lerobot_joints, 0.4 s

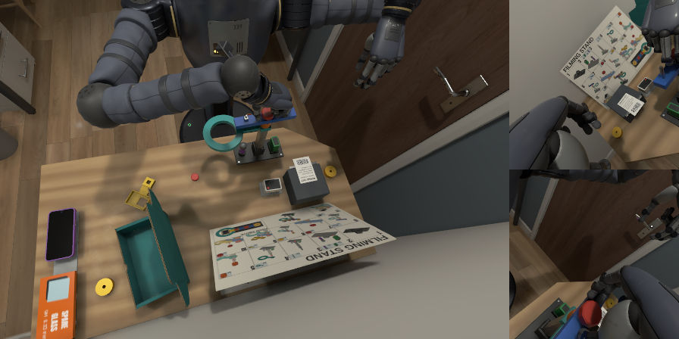R joints 95 22 -68 100 114 -78 -25, 406 49 254, 0 2 -100, -28 96 2, 42, tips 15 18 124, 24 75 126, 6 75 125, -10 40 66, -21 39 60. L joints 118 79 -70 123 105 -94 29, 381 299 333, 0 0 -100, -94 34 0, 43, tips 14 -18 124, 24 -76 126, 6 -76 125, -10 -40 66, -22 -39 59. Torso joints 575. Base. Camera 750 -140 784, -33 20 -92, 24 96 12
{"right_j1.pos": 94.6, "right_j2.pos": 21.6, "right_j3.pos": -68.3, "right_j4.pos": 99.5, "right_j5.pos": 114.3, "right_j6.pos": -77.5, "right_j7.pos": -24.5, "right_grip.pos": 44, "right_thumb_x.pos": 14.8, "right_thumb_y.pos": 18.1, "right_thumb_z.pos": 124.5, "right_index_x.pos": 23.9, "right_index_y.pos": 75.3, "right_index_z.pos": 125.7, "right_middle_x.pos": 6.2, "right_middle_y.pos": 74.7, "right_middle_z.pos": 125.1, "right_ring_x.pos": -9.9, "right_ring_y.pos": 40.2, "right_ring_z.pos": 65.9, "right_little_x.pos": -21.4, "right_little_y.pos": 38.6, "right_little_z.pos": 59.8, "left_j1.pos": 118.5, "left_j2.pos": 79.2, "left_j3.pos": -69.6, "left_j4.pos": 123.0, "left_j5.pos": 104.6, "left_j6.pos": -93.8, "left_j7.pos": 29.3, "left_grip.pos": 45, "left_thumb_x.pos": 14.4, "left_thumb_y.pos": -18.0, "left_thumb_z.pos": 124.1, "left_index_x.pos": 23.9, "left_index_y.pos": -75.8, "left_index_z.pos": 125.8, "left_middle_x.pos": 6.0, "left_middle_y.pos": -75.7, "left_middle_z.pos": 125.4, "left_ring_x.pos": -10.2, "left_ring_y.pos": -40.3, "left_ring_z.pos": 65.7, "left_little_x.pos": -21.9, "left_little_y.pos": -39.1, "left_little_z.pos": 59.2, "t1.pos": 574.9, "forward.pos": 0.0, "left.pos": 0.0, "turn_left.pos": 0.0}

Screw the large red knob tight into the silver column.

{"right_j1.pos": 95.9, "right_j2.pos": 7.5, "right_j3.pos": -70.5, "right_j4.pos": 78.0, "right_j5.pos": 130.0, "right_j6.pos": -103.0, "right_j7.pos": -74.5, "right_grip.pos": 44, "right_thumb_x.pos": 14.8, "right_thumb_y.pos": 18.2, "right_thumb_z.pos": 124.5, "right_index_x.pos": 23.9, "right_index_y.pos": 75.3, "right_index_z.pos": 125.6, "right_middle_x.pos": 6.2, "right_middle_y.pos": 74.8, "right_middle_z.pos": 125.1, "right_ring_x.pos": -9.9, "right_ring_y.pos": 40.2, "right_ring_z.pos": 66.1, "right_little_x.pos": -21.2, "right_little_y.pos": 38.6, "right_little_z.pos": 59.8, "left_j1.pos": 118.4, "left_j2.pos": 79.4, "left_j3.pos": -69.6, "left_j4.pos": 123.3, "left_j5.pos": 104.6, "left_j6.pos": -93.6, "left_j7.pos": 29.2, "left_grip.pos": 45, "left_thumb_x.pos": 14.5, "left_thumb_y.pos": -18.1, "left_thumb_z.pos": 124.1, "left_index_x.pos": 23.9, "left_index_y.pos": -75.9, "left_index_z.pos": 125.8, "left_middle_x.pos": 5.9, "left_middle_y.pos": -75.8, "left_middle_z.pos": 125.3, "left_ring_x.pos": -10.3, "left_ring_y.pos": -40.4, "left_ring_z.pos": 65.7, "left_little_x.pos": -21.6, "left_little_y.pos": -39.1, "left_little_z.pos": 59.2, "t1.pos": 576.2, "forward.pos": 0.0, "left.pos": 0.0, "turn_left.pos": 0.0}
